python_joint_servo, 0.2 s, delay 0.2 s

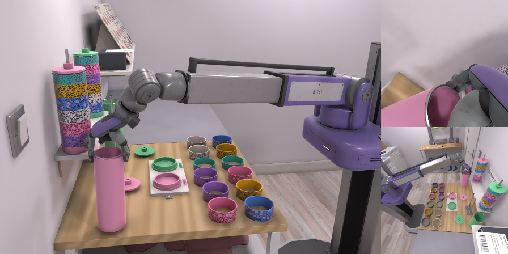R joints -23 98 303 -28 -71 33, 871 267 217, -3 -17 -98, 98 -17 0, 74, tips 15 1 122, 24 90 122, 6 89 123, -8 29 69, -16 30 59. Torso joints 593. Base. Camera 769 1141 611, -13 -93 -34, -99 14 0
arm.servo_j([-0.403, 1.706, 0.303, -0.489, -1.247, 0.568])
arm.gripper.move(0.074)
arm.move_thumb(0.015, 0.001, 0.122)
arm.move_index(0.024, 0.090, 0.122)
arm.move_middle(0.006, 0.089, 0.123)
arm.move_ring(-0.008, 0.029, 0.069)
arm.move_little(-0.016, 0.030, 0.059)
torso.move(0.593)
base.move(0.000, 0.000, 0.000)

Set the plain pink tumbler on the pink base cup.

arm.servo_j([-0.386, 1.777, 0.275, -0.486, -1.325, 0.566])
arm.gripper.move(0.060)
arm.move_thumb(0.016, 0.022, 0.121)
arm.move_index(0.023, 0.083, 0.123)
arm.move_middle(0.006, 0.081, 0.123)
arm.move_ring(-0.008, 0.028, 0.064)
arm.move_little(-0.017, 0.031, 0.057)
